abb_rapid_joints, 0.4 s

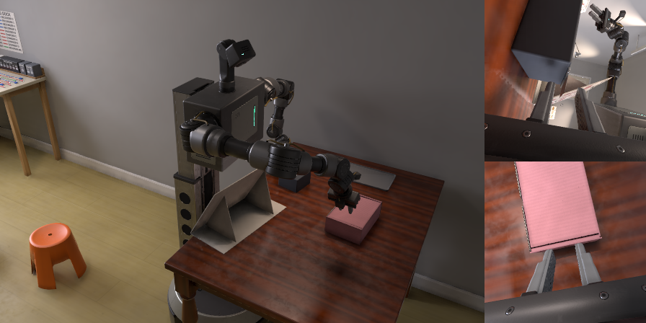R joints 96 12 -114 83 -40 14 -98, 586 6 164, 4 47 -88, 100 -9 0, 30. L joints -29 76 -66 99 50 60 -50, 164 365 76, 47 -88 -1, 0 -1 100, 30. Torso joints 743. Base. Camera 921 -1431 1184, -42 76 -50, 87 49 1
T_ROB_R: MoveAbsJ [95.9,12.5,-113.7,83.1,-40.0,13.8,-98.2], vmax, fine, tool0;
T_ROB_R: g_MoveTo 30.0;
T_ROB_L: MoveAbsJ [-28.7,75.6,-65.6,99.0,49.7,60.4,-49.6], vmax, fine, tool0;
T_ROB_L: g_MoveTo 30.0;
Set_torso [743.3];
Set_base [0.0,0.0,0.0];

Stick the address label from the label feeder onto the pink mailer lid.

T_ROB_R: MoveAbsJ [95.9,12.4,-113.7,83.0,-40.0,13.9,-98.3], vmax, fine, tool0;
T_ROB_L: MoveAbsJ [-27.0,75.5,-66.2,100.8,46.7,58.7,-51.9], vmax, fine, tool0;
